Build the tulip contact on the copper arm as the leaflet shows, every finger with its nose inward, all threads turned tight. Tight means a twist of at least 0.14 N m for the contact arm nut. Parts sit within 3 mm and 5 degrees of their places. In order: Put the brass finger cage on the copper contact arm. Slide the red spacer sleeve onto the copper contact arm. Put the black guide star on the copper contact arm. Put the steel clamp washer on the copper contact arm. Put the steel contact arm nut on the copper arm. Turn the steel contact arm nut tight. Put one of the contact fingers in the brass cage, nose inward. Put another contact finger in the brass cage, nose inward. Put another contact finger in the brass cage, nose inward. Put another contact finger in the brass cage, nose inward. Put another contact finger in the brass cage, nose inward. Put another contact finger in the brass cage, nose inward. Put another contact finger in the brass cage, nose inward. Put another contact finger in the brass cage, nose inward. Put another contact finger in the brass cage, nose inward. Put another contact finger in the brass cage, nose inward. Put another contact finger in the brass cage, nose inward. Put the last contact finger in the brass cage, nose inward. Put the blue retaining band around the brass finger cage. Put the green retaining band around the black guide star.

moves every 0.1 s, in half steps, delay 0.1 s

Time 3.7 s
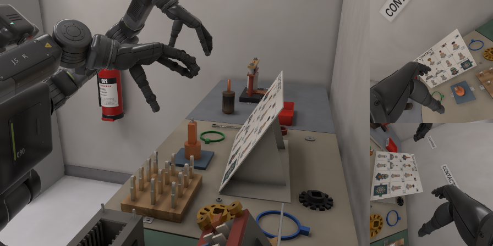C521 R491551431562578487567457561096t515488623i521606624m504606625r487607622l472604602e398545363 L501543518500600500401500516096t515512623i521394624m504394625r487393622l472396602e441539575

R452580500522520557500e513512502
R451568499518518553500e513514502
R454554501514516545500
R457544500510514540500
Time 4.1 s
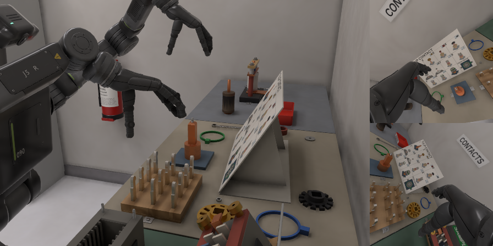C521 R480569431524597495587480544096t515488623i521606624m504606625r487607622l472604602e400548363 L501543518500600500401500516096t515512623i521394624m504394625r487393622l472396602e441539575

R462534499507512533500
R469524499505508525500
R478514500505504515500e506510499
R487506501502502508500e506508499
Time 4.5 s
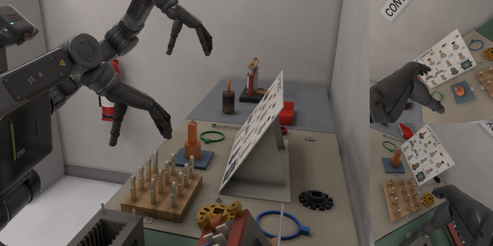C521 R472576431502600499593498537096t515488623i521606624m504606625r487607622l472604602e401549363 L501543518500600500401500516096t515512623i521394624m504394625r487393622l472396602e441539575

hold
hold
hold
hold
hold
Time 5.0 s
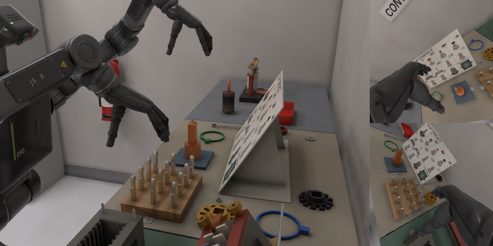C521 R471576432500600500593500536096t515488623i521606624m504606625r487607622l472604602e402550363 L501543518500600500401500516096t515512623i521394624m504394625r487393622l472396602e441539575

hold
R497496501
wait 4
Li501500500r500511501l500502501
Li502500500m501500500r500542494l502524507
Li502500500m502500500r502563467l506554496
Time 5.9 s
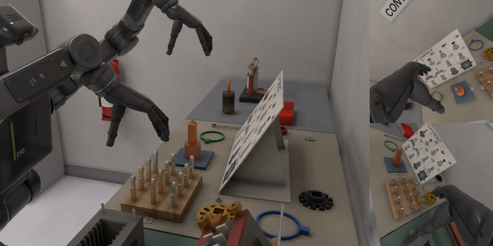C521 R471576432500600500593500536096t515488623i521606624m504606625r487607622l472604602e402550363 L501543518500600500401500516096t515512623i521394624m504394625r488396622l472396603e441539575

Lr503549448l507560468
Lr502521458l504536455
Ll501509466
Ll500499487
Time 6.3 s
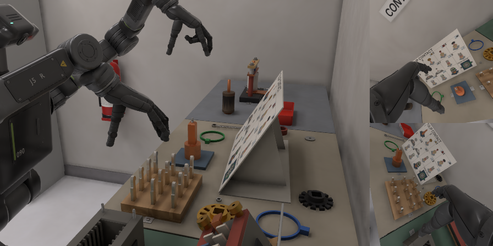C521 R471576432500600500593500536096t515488623i521606624m504606625r487607622l472604602e402550363 L501543518500600500401500516096t515512623i523394624m506394625r490461574l479462576e441539575

Li500502501r500499495l501499494
R498500482500498500500 L501506484t500494501i500509501m500506500r500499496
R497502453500492500500 L503520459500498500500t500489501i500514501m500512500
R495504416500500500500 L507536428500494500500t500488501i501512500m500512500
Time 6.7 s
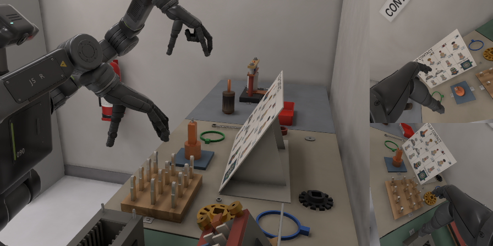C521 R471576431500600500593500537096t515488623i521606624m504606625r487607622l472604602e401550362 L501543517500600500401500516096t515511623i523398625m506395625r490460567l479461560e441539575

R493506386500514500500 L510548401500492500500t500487500i501510500m500512500
R490506369500526500500 L512554386500494500500t500488500i500511500m500512500e532500433
R487502367501528498500 L512558386500494500500t500488500i500510500m500512500e531502427
R483500372500522500500 L513558392499498497500t500495500i500504500m500505500e530506424
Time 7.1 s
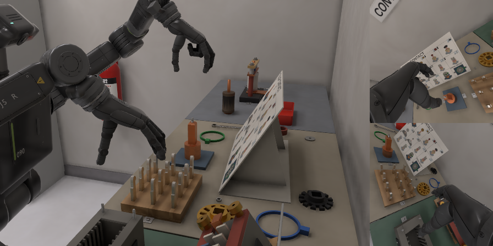C521 R470578409500600500596500529096t515488623i521606624m504606625r487607622l472604602e391558354 L504553498499600500401499512065t515494624i524415626m506412625r490460566l479461560e447540564

R482500378500514500500 L514560394499504497500t500496500i500502500m500504500
R485506399 L516562396498510499500t500497500i500503500
R488514430498504499500 L517564397500516500500t501486499i499508499m500507499r500499498l500500498
R494514462 L519566398500520500500t500498500i500502500m500502500r500499500l500501500
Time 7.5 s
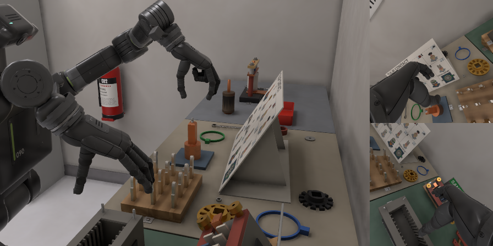C521 R466579383500600501598500519096t515488623i521606624m504606625r487607622l472604602e378565349 L507566474500600500401500514052t515487624i524421626m506419625r490460566l479461560e453543548

L521568399498526499500t500502500i500497500m501499500r500500501l500500501e519534424
L521570402498528499500t499506500l500500501
L521572406498528499500m500499500
L522580407498528499500
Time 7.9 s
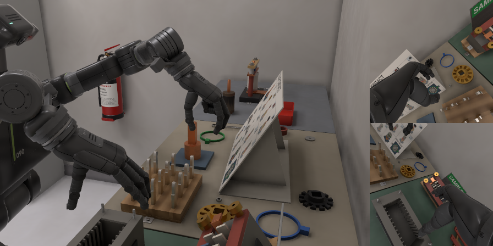C521 R466581378501600500598499517096t515488623i521606624m504606625r487607622l472604602e376567348 L511581452500600501405499531048t515485624i524421625m507421625r490460566l479461560e457550531

L526584409498528499500
L523590424498526499500
L518594443498520499500
L512580467499512497500e497544465
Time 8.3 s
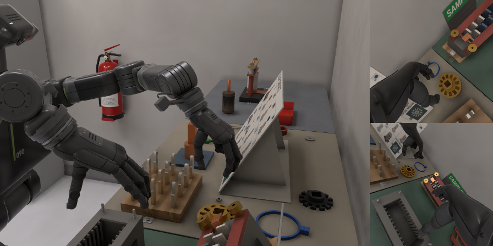C521 R466581378501600500598499517096t515488623i521606624m504606625r487607622l472604602e376567348 L516599433499600500413499550050t515486624i524421625m506421625r490460567l479461560e458563514

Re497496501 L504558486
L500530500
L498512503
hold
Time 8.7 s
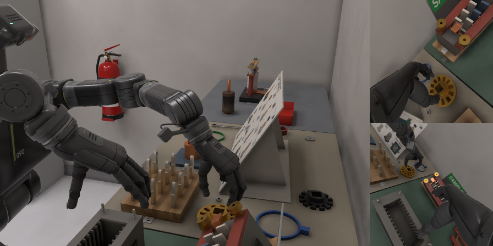C521 R466581378501600500598499517096t515488623i521606624m504606625r487607622l472604602e376566348 L518613428500600501416500554050t515486624i524421625m506421625r490460567l479461560e458570510

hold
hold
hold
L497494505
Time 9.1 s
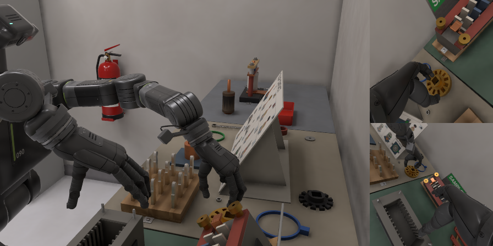C521 R466581378501600500598499517096t515488623i521606624m504606625r487607622l472604602e376566348 L518613428500600500416500554050t515486624i524421625m506421625r490460567l479461560e458570510

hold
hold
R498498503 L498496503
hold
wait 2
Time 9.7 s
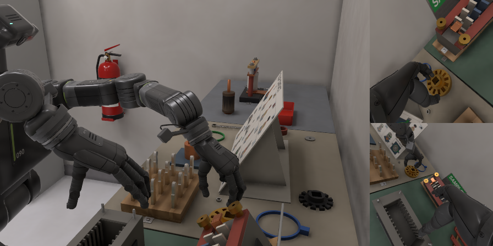C521 R466581378501600500598499517096t515488623i521606624m504606625r487607622l472604602e376566348 L517613428500600500416500554050t515486624i524421625m506421625r490460567l479461560e458570511

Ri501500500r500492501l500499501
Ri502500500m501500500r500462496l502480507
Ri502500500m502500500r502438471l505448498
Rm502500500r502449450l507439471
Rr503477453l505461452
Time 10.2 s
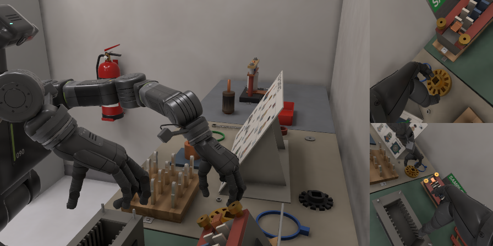C521 R466581378501600500598499517096t515488623i523605624m505606625r488551604l475563606e376566348 L518613428500600500416500554050t515486624i524421625m506421625r490460567l479461560e458570511

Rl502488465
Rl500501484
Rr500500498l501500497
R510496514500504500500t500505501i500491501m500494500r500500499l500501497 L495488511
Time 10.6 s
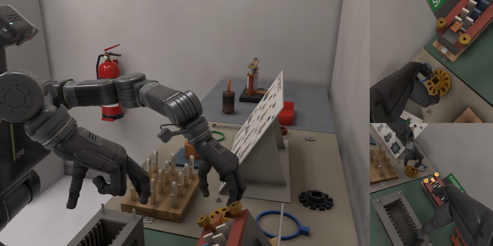C521 R466581378501600500598499517096t515488623i523606624m506606625r490540567l479538562e376566348 L518613428500600500416500554050t515486624i524421625m506421625r490460567l479461560e458570511

R534496532500512500500t500511501i500486501m500489500r500500499 L491472528
R560496554499522502500t500511501i501487500m500488500 L486456555
R583498574499530502500t500513500i501489500m500488500 L479452587
R595496586500536500500t500512500i500488500m500488500e598450552 L474454610e510470616
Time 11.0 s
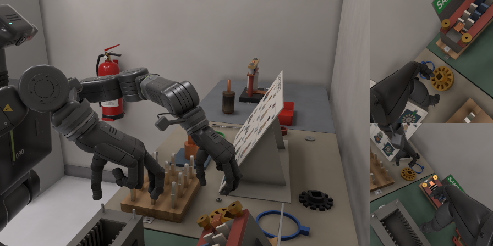C521 R475581385500600500600500506078t515499624i524590625m506594625r490540566l478539560e383563350 L516607435501600500416500554050t515486624i524421625m506421625r490460567l479461560e460567518

R600496589500538500500t500512500i500494500m500488500e603448565 L472458620499500502500e503474626
R599494586498540499500t500505500i500495500m500495500e603452580 L471460622e493480620
R597498582498542499500t500504500m500495500e605462592 L474464619502498501500e486486613
R598496583499550497500m500498500e606466612 L479464620502494501500e479490606
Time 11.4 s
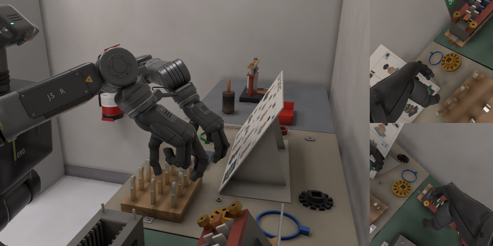C521 R497581403499600500598501478056t515511624i524581625m506582625r490540566l478539560e405552364 L511599460501600499416501554050t515486624i524421625m506421625r490460567l479461560e461562544

R600496585501562498500t501515498i499493499m500492498r500500498l501500498e607470639 L484464623499492502500e471492603
R592514579500564500500t500501500i500499500m500499500r499500500l501500500 L487468625499492502500e466496600
R578548568498558499500t500498500 L488470624502492501500e461500592
R558584550498546499500r500500501l500500501 L485468622502494501500e456504589
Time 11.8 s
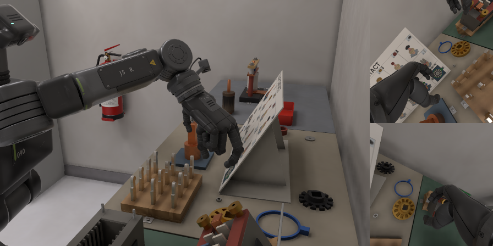C521 R517583419499600501580501440045t516518624i524577625m506578625r490540566l479539559e427546391 L508592486501600499413501549050t515486624i524421625m506421625r490460567l479461560e455560567

R536612529498530499500 L479470620502496501500e449506589
R517610511501516498500 L477470616
R503596502 L471470617
R498566499 L469472613
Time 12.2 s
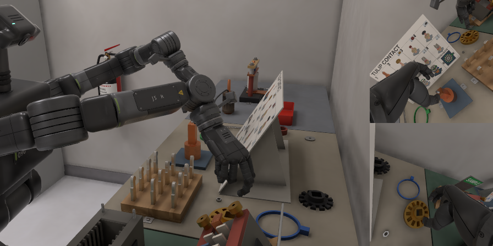C521 R525605426499600501566501425050t515514624i524579625m506579625r490540566l479539560e438556405 L505586512500600499411501546050t515486624i524421625m506421625r490460567l479461560e445561586

R498538499500500500500 L467472617500502500500
R498516499 L467474617500504500500e435514560
L467480612502504501500
L471486596502504501500
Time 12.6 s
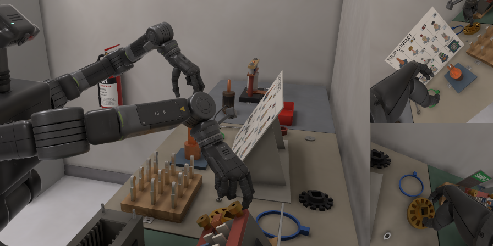C521 R525613426499600500566501425050t515514624i524579625m506579625r490540566l479539560e439561404 L499581538501600499412501548050t515486624i524421625m506421625r490460567l479461560e431565601

L477498571
L486502539500502500500
L493502514
hold
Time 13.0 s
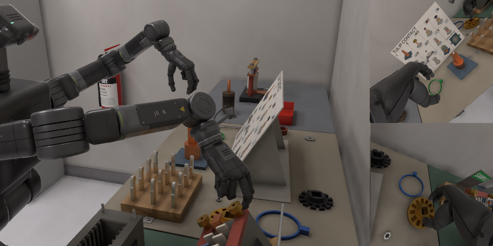C521 R525613426499600500566501425050t515514624i524579625m506579625r490540566l479539560e439562404 L495581551501600499413501550050t515486624i524421625m506421625r490460567l479461560e422569608

hold
hold
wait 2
R496498495 L499496494
L497496493
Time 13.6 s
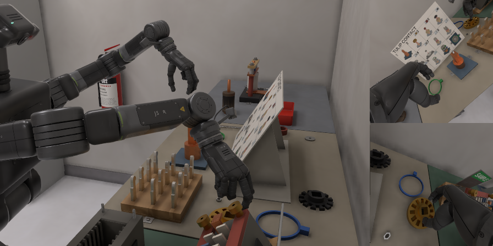C521 R525613426499600500566501425050t515514624i524579625m506579625r490540566l479539560e439561404 L495581551500600499413501550050t515486624i524421625m506421625r490460567l479461560e421569608

hold
hold
hold
R498520499498500499500
R499540497
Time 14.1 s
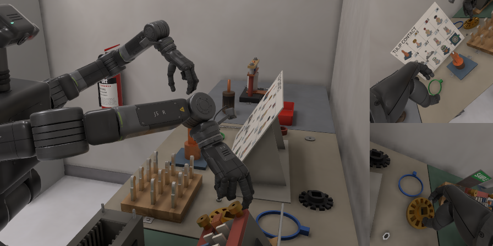C521 R525613425499600500566501425050t515514624i524579625m506579625r490540566l479539560e439561404 L495581551500600499413501550050t515486624i524421625m506421625r490460567l479461560e422569608

R498550496
R498542496501502498500t500504500i500497500m500497500
R497524498t500506500i500495500m500495500
R497508498i500495500m500495500
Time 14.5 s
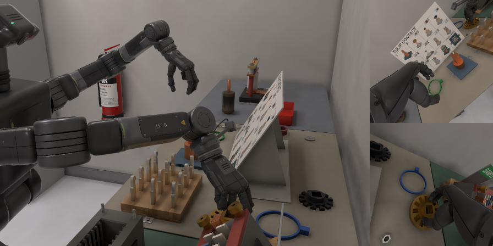C521 R525622425500600500566500425049t515515624i524578625m506579625r490540566l479539560e440566403 L495581551500600499413501550050t515486624i524421625m506421625r490460567l479461560e422569608

Rt500504500i500495500m500495500
Rt500499500i500495500m500495500
Ri500495500m500495500
Ri500497500m501500500
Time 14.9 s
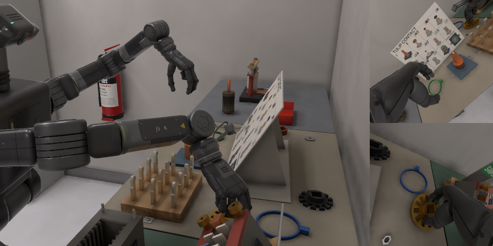C521 R525624425500600500566500425039t516519624i524572626m506573625r490540566l479539560e440567403 L495581551501600499413501550050t515486624i524421625m506421625r490460567l479461560e422569608

Rt501517497i499493498m500494498r500500499l500500499
Rt502533491i498486496m500487495r500500497l500500497
Rt504543483i497480493m499480492l501500497
R498496499t503538486i498481494m499482493r500500497
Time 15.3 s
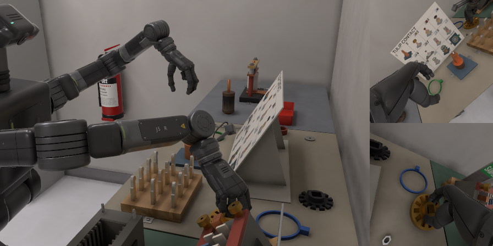C521 R525624425500600500566500425034t516521624i524570625m506571625r490540564l479539558e440567403 L495581551500600499413501550050t515486624i524421625m506421625r490460567l479461560e422569608

R498482499500498500500t502531490i498484495m499484494r500500497l501501498e498488503
R498460499500494500500t502529491i498484496m500484495l501500498e496476502
R498424503499480497500t503532489i498483495m500483494r500500497l500500498e488460490
R491394513499466497500t503536487i497481495m500481493l500500498 L496496499500500500500
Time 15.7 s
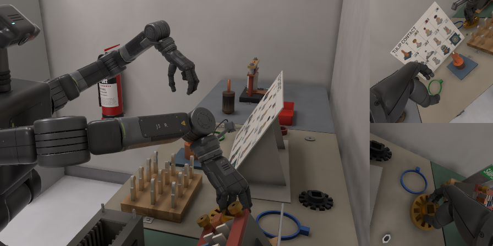C521 R525620425500600500568500427034t515521624i524569625m506572626r490540561l479540555e439565403 L495581550500600499413500550050t515486624i524421625m506421625r490460567l479461560e422569608

R481376536501454498500t504540484i497479493m499479491r500501497l500500498
R475384560500448500500t504541483m499478491l500501498
R470408586500450500500r500501498l500501498e489462510
R465438604500454500500i497479493e497472522
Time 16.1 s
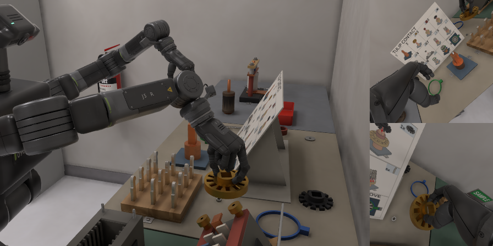C521 R522598434501600500589499454033t515522624i524569625m506571625r490541558l479540552e435555399 L495581551500600499413501550050t515486624i524421625m506421625r490460567l479461560e422569608

R467452617500454500500r499501499l500501499e503480533
R471456617500450500500e507486540
R477454616503446499500e509492544
R479454616503442499500t505541483r500501499e512498551 L495496497
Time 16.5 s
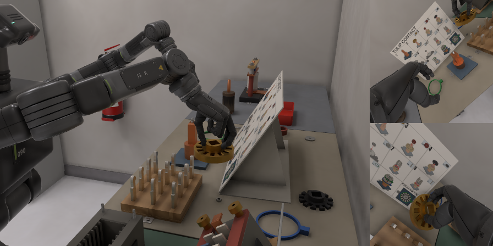C521 R516590459500600499599500488033t515522624i525569625m506571626r490542557l478541551e435550405 L495581551500600499413500550050t515486624i524421625m506421625r490460567l479461560e422569608

R478456617501440498500e514498562
R476462618500442500500e512500570
R470466619500448500500e510504576
R463470619501450498500e507504576
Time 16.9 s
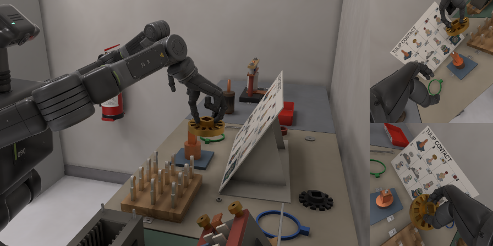C521 R513582485500600500595500530033t516522624i525569625m506571626r490543556l478541551e438550416 L495581551500600499413500550050t515486624i524421625m506421625r490460567l479461560e422569608

R458480611501454498500e506506575
R458488604503456499500e504510574
R468504575502464501500
R480514542500474500500
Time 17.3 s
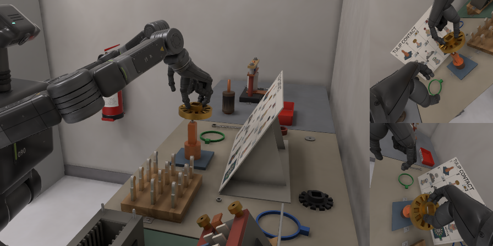C521 R505581509500600500580500560033t516522624i525569625m506571626r490543556l478541551e439551431 L495581551500600499413501550050t515486624i524421625m506421625r490460567l479461560e422569608

R490508515501486498500
R494498501
hold
hold
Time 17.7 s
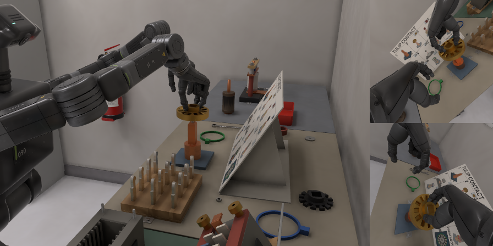C521 R504584513501600500574499567033t516522624i525569625m506571626r490543556l478541551e440554434 L495581550500600499413500550050t515486624i524421625m506421625r490460567l479461560e422569608

hold
hold
hold
hold
hold
